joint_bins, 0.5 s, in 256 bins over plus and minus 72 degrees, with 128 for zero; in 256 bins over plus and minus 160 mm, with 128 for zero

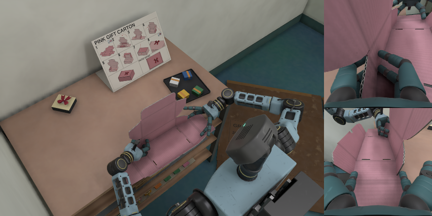R joints 32 68 -51 99 143 -57 -5, 439 -170 840, 7 94 -35, 100 -6 3, 112, tips 19 -94 113, 19 94 113, -19 60 133, -19 -59 134. L joints 16 30 -17 99 87 -62 22, 516 88 828, 31 -86 -41, -95 -26 -17, 1, tips 19 7 127, 19 -10 128, -19 -9 128, -19 6 125. Torso joints 600. Base. Camera -102 502 2072, 46 -39 -79, -63 -78 2

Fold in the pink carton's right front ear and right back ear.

132 122 125 132 121 133 139 255 128 128 128 128 128 128 128 132 125 128 115 116 128 128 128 128 128 128 128 0 128 128 128 128 128 128 128 128 128 128 128 128 128 128 128 128
